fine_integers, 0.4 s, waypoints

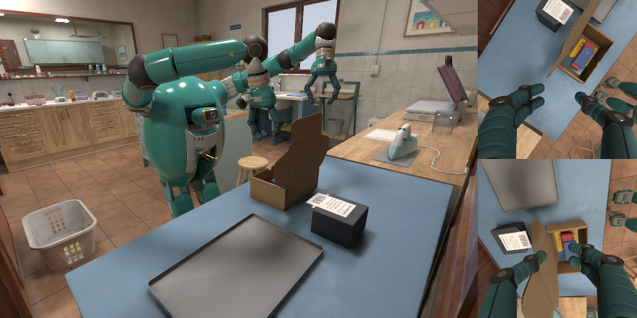R 567 -76 254, 8 17 -98, -100 6 -7, 33, tips 0 -26 146, 12 25 147, -12 25 147. L 560 235 323, 15 -19 -97, -82 -58 -2, 47, tips 0 36 146, 12 -28 147, -12 -28 147. Base. Camera 1014 -604 447, -69 63 -36, 68 73 -2
56677,-7632,25371,-20374,21581,1009,3332,0,-2558,14567,1152,2482,14671,-1151,2485,14663,56046,23515,32337,26839,-13892,3459,4673,0,3618,14611,1151,-2765,14699,-1151,-2765,14699,0,0,0

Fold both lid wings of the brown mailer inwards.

60498,-9454,25666,-20720,20527,1258,3455,0,-2639,14579,1151,2537,14687,-1152,2495,14652,58274,23935,28118,24195,-17397,4355,3381,0,2666,14511,1152,-2504,14696,-1152,-2504,14696,-2,1,0
